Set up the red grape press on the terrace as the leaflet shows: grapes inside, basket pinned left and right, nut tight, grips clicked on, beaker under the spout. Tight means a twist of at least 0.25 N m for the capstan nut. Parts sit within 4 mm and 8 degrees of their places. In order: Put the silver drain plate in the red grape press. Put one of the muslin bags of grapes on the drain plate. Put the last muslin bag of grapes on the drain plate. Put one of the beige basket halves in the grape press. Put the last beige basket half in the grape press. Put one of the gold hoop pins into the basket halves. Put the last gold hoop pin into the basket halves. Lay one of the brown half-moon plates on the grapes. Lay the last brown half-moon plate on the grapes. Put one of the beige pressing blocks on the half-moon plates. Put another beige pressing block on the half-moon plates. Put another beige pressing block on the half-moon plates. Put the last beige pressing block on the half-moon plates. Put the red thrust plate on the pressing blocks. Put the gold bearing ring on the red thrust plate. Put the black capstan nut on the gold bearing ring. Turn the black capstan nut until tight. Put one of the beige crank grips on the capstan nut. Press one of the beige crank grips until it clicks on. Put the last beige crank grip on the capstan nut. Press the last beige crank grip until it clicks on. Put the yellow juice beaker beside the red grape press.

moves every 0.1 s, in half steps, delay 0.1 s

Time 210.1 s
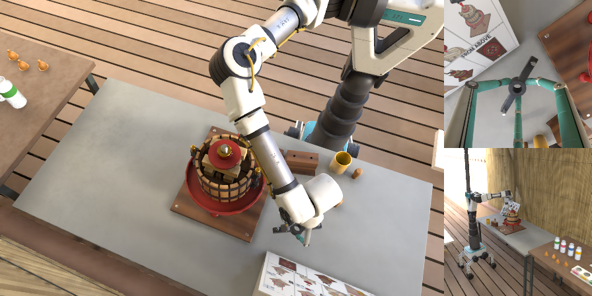C562 R556749314500600499493501600033t500476699i518511699m480512699e510639378

R433366553e441436583
R435366554503498499500e445440588
R436366552e452444588
R436366552502496501500e456452588
R435368554e460458590
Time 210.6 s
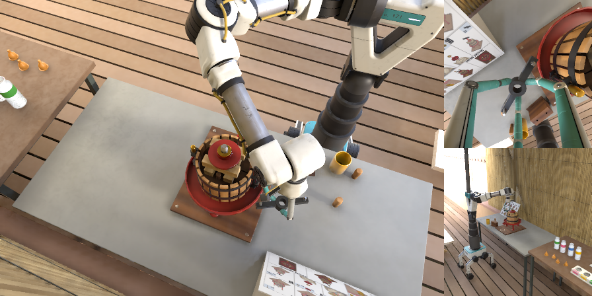C562 R541721325500600499492501600033t500477699i518511699m480513699e497624397

R431370556e463462592
R426378561502498501500e464468598
R418388567502496501500
R409400574
R401410578502496501500
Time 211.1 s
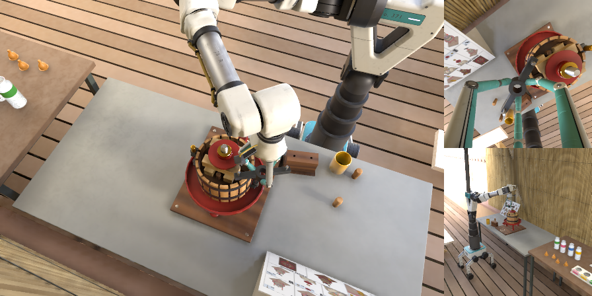C562 R524696338500600499490501599033t500477699i518511699m480513699e489616417

R400428580
R403452579e472524600
R420484566502498501500e478528583
R444514546m519486492
R473524526
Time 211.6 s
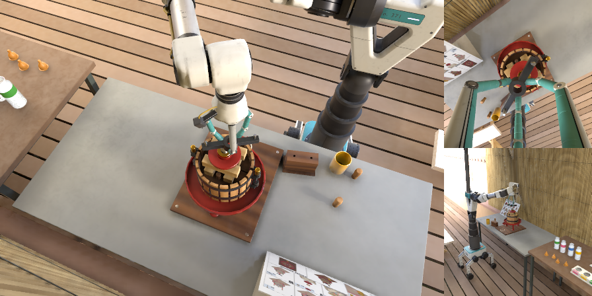C562 R504686353500600499488501599033t500477699i518511699m480513699e483619438

R492518509
hold
hold
hold
hold
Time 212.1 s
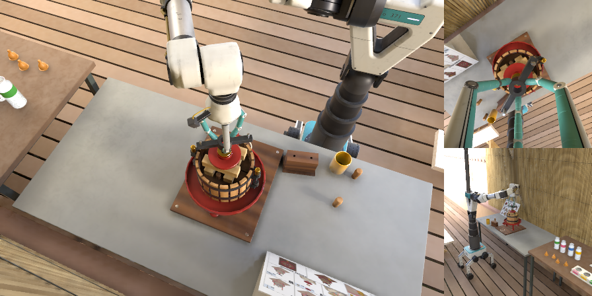C562 R502689355500600500487500599033t500476699i518511699m480512699e482622442

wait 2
R501496503501504498500
R500500504502506497500
R500506504
R502512504
R503516502
R503516502
